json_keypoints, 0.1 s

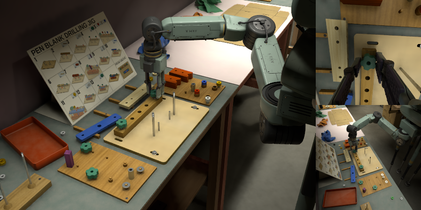R 718 -104 915, 0 0 -100, -100 -6 0, 34. Base. Camera 58 920 1668, 44 -70 -56, -86 -52 -3
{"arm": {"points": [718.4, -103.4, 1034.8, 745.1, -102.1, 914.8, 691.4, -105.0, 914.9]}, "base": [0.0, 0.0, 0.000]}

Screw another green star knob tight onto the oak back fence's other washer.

{"arm": {"points": [718.5, -103.2, 1034.9, 750.7, -101.6, 914.8, 685.8, -105.3, 914.9]}}
